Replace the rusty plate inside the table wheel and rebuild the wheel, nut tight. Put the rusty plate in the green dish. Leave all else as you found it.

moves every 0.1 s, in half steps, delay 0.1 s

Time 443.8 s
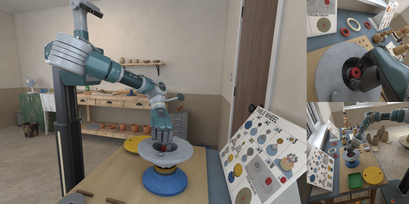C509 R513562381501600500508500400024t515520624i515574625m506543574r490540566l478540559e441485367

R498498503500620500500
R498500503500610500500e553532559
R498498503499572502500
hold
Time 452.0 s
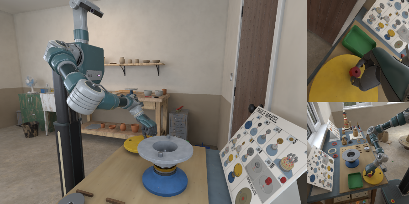C509 R497584450499600500594501467015t516526624i516567625m506545563r490543556l478542550e443518383

R499490502t500499500i500502500
R499472502t500498500i500502500
R499452502t500498500i500502500
R498442503t500492500i500508500m500499504r500498504l500499503
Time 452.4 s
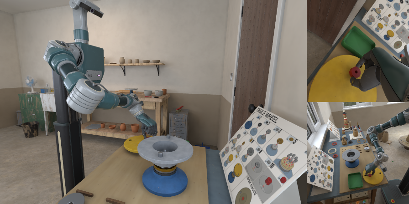C509 R497581450499600500594501467018t515524624i515569626m506545563r490543556l478542550e443517382

R498448503i500508500m500498507r500499503e510476492
R499468502m500498507r500498507l501498506
R501486503m500500506l500499503
Rm500501505r500500504
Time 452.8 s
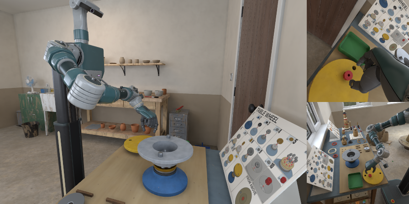C509 R497571450500600500594500467028t515517624i515577626m506543569r490541560l478540554e445513381

Rr500500502l500500502
Rr500500502
hold
Rr500500502l500500502
R499502502
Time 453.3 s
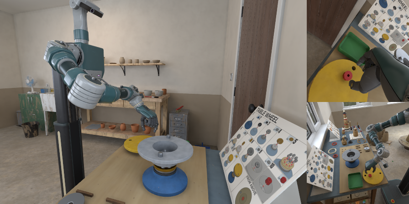C509 R497571450499600500594501467030t515516624i515578626m506544574r490541565l478540558e445513381

hold
Rl501499501
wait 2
Rt500499500i500502500m500500501
Rt499493501i501509501m499501512r500498505l500500501
Rt499483501i503518501m498509532r499499523l501497513
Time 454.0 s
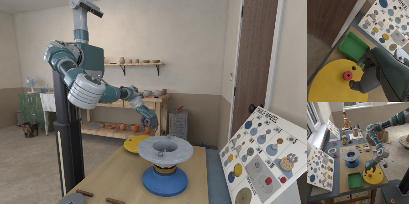C509 R497571450499600500594501467030t515516624i515578626m506544574r490541566l479539560e445513381

Rt500476499i505520499m498538546r497527550l499509537
Rt500479498i505519497m498559537r496556549l495542546
Rm500545519r499558530l491562530
Rt500495499i501506499m500526502r500541506l492554506
